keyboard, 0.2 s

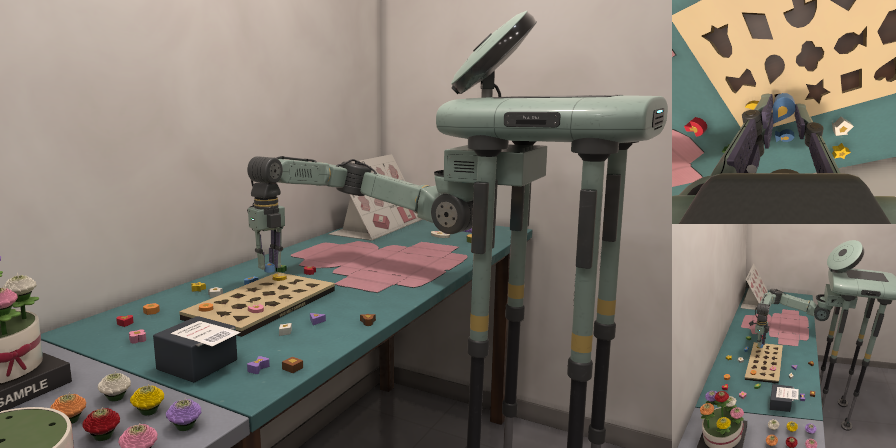R -191 442 1563, -1 100 1, -80 -1 -61, 28. Base. Camera 1331, 0 22 98, 100 2 0

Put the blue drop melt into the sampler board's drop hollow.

> d22 f11 s15 q9 x4
